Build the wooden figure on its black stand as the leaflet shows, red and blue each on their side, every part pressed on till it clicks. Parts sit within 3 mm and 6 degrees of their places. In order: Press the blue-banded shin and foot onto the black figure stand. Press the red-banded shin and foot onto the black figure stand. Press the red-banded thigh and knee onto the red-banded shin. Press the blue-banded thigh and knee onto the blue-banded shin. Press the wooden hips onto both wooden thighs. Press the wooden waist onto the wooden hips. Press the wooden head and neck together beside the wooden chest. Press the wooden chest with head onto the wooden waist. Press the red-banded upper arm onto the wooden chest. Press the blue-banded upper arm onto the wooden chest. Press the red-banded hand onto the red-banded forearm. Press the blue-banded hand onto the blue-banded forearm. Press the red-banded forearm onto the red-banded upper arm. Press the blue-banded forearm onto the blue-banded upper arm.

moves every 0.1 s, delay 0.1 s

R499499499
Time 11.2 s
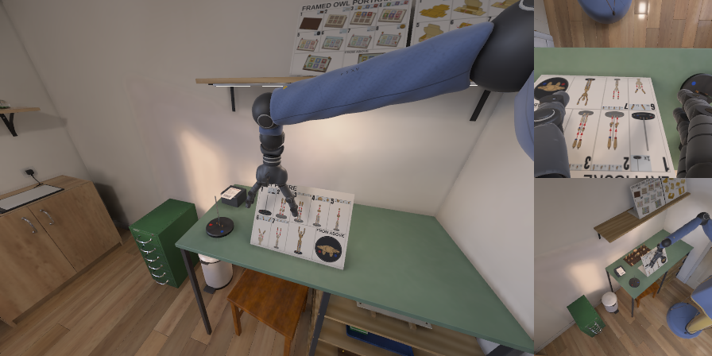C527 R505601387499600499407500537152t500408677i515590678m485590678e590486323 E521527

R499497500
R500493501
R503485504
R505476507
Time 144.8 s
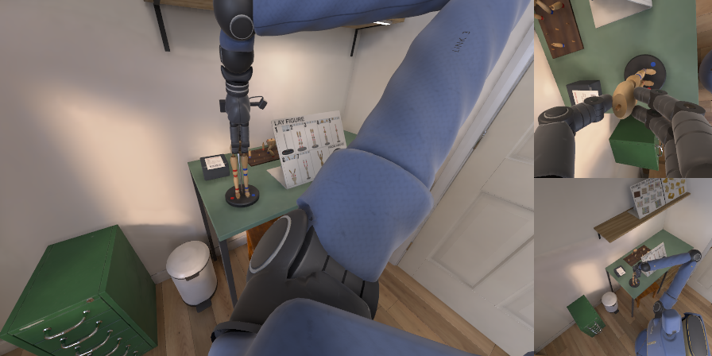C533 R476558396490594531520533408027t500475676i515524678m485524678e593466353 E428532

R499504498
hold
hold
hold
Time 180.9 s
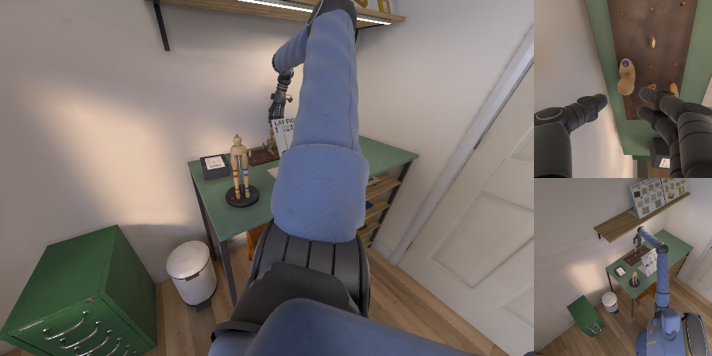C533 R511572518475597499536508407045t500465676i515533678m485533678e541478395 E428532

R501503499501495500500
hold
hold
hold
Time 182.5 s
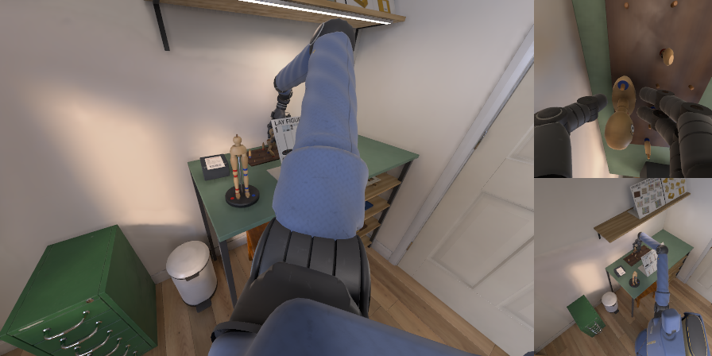C533 R511597518474597497541508409045t500465676i515533678m485533678e546488400 E428532

hold
R501498499
hold
hold
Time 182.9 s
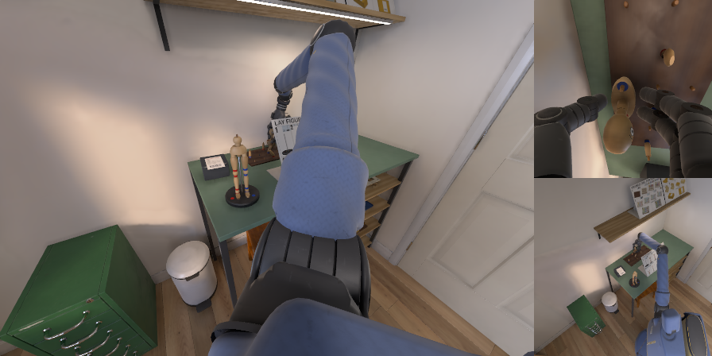C533 R511597518474597497541508409045t500465676i515533678m485533678e546489400 E428532

hold
Rt500505500i500496500m500496500
hold
Ri500496500m500496500
Rt500505500i500496500m500496500
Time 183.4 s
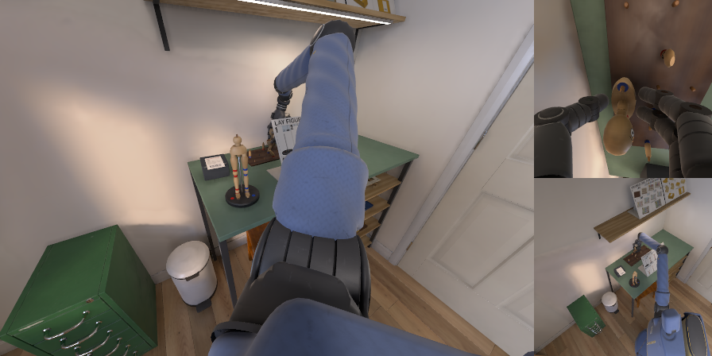C533 R511597518474597497541508409038t500469676i515530678m485530678e546489400 E428532

Rt500505500i500496500m500496500
Ri500496500m500496500
Rt500499500i500496500m500501500
Rt500503499i500498500m500498500
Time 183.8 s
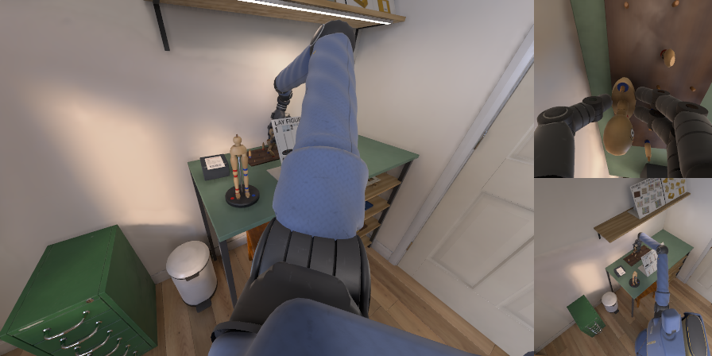C533 R511597518474597497541508409032t500473677i515527678m485527678e546489400 E428532

Rt500510497i500494498m500493498
Rt500517495i500490497m500488497
Rt500512496i500492497m500491497
Rt500512496i500491497m500490497
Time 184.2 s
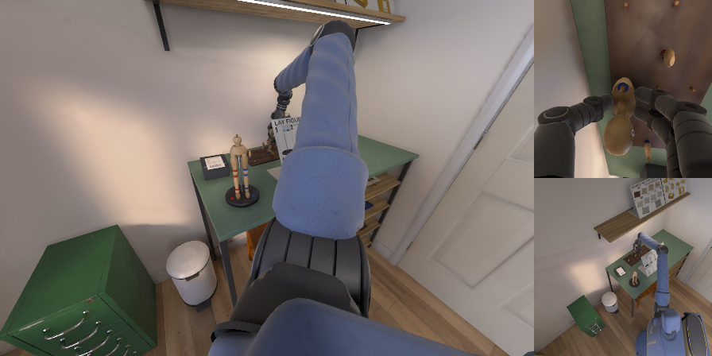C533 R511597518474597497541508409030t500474676i515526678m485527678e546489400 E428532

Rt500512496i500490497
hold
Rt500513496
Ri500489497m500489497
hold
Rt500514495
Rm500488497
Ri500488497
Rt500515495
R501495499i500488496
R501490499i500487496m500487496
R498483495t500516494
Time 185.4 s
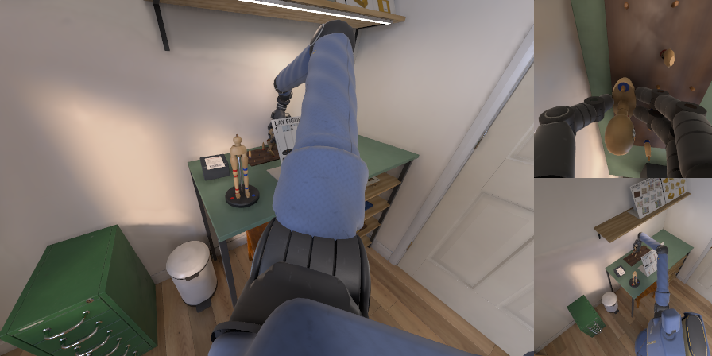C533 R511596518474597497541508409029t500475676i515526678m485527678e546488400 E428532

R494476488500501500500
R488472477500502500500m500486496
R481472464500502500500
R475475454500503500500
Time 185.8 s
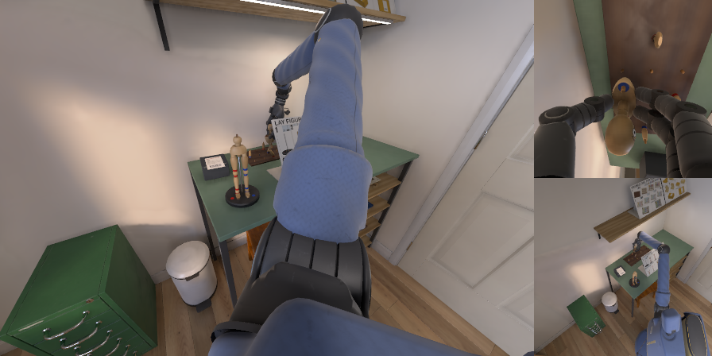C533 R506586510474597498539509408029t500475676i515526678m485526678e549479393 E428532

R472478448500503500500
R471481447499503500500
R470482446499503500500
R469482446499504500500
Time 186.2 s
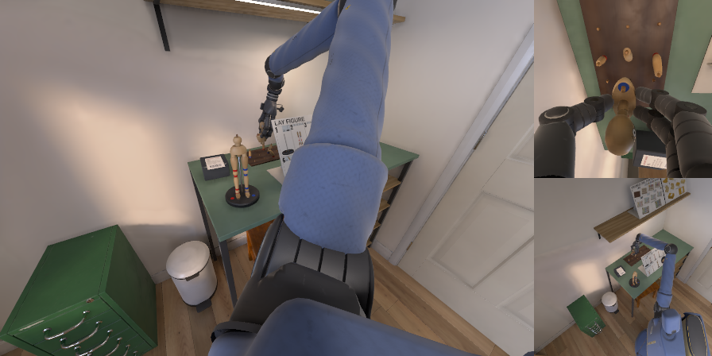C533 R494578489475597500535509407029t500475676i515526678m485526678e558468381 E428532

R469481445499504501500
R470481445499503501500
R470481445499503500500
R470481445498503500500e519504492
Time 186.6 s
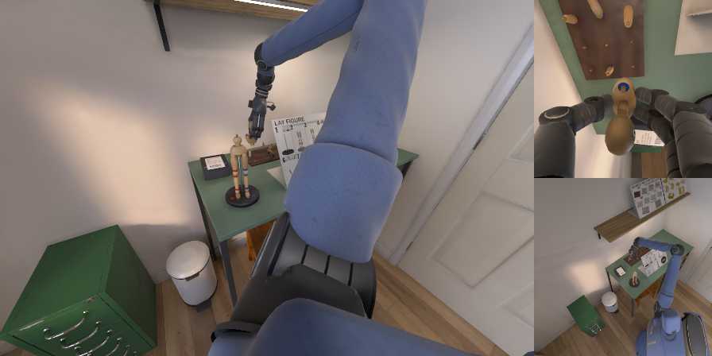C533 R482572470474597502530509405029t500475676i515526678m485526678e565463373 E428532

R471480445498504500500e524513497
R474479445498503501500e526519502
R475477444499503501500e521515501
R477475444499503500500e520518505
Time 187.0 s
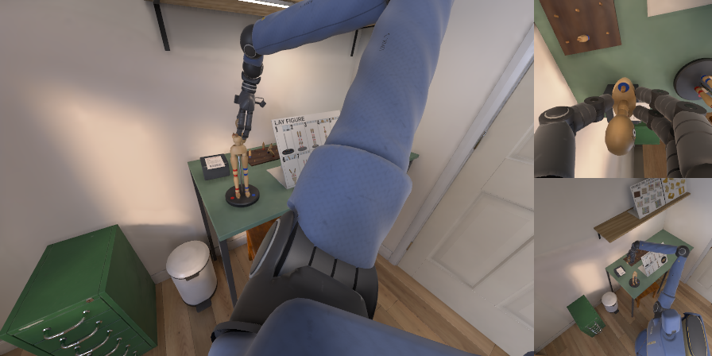C533 R469563445474597503524509403029t500475676i515526678m485526678e577466368 E428532

R480473443498504500500e515512501
R485471444498503500500e515513503
R491467444498503500500e515511500
R501463448498503500500
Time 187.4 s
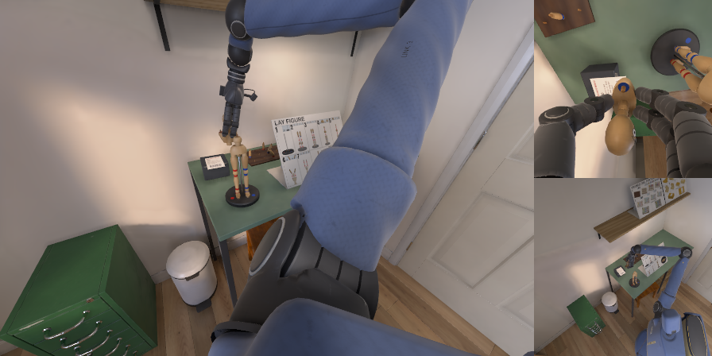C533 R462553425474597504519509402029t500475676i515526678m485526678e583470367 E428532

R512460453498503500500
R521459458499502500500
R527460463499501500500
R527467470498501500500
